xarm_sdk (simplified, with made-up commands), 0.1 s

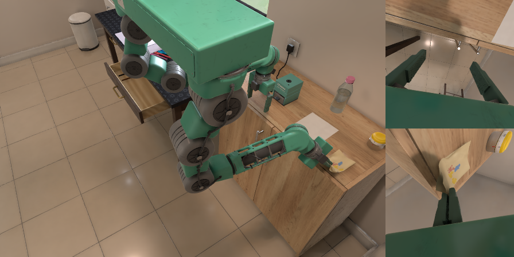R 450 -388 845, 60 -38 -70, 76 0 65, 2. L 403 0 908, 0 0 -100, 0 -100 0, 104. Base. Camera -309 -656 1752, 33 59 -74, 85 -52 -4
right.set_servo_cartesian([449.8, -388.2, 844.6, 137.1, 17.0, 75.1])
right.set_gripper_position(14)
left.set_servo_cartesian([402.6, -0.1, 908.1, 180.0, 0.0, 0.0])
left.set_gripper_position(850)
base.move(0.0, 0.0, 0.0)

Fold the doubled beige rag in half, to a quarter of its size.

right.set_servo_cartesian([474.1, -386.7, 862.1, 152.0, 19.8, 79.9])
right.set_gripper_position(3)
left.set_servo_cartesian([402.9, -0.1, 908.2, 180.0, 0.0, 0.0])
base.move(0.0, 0.3, 0.0)
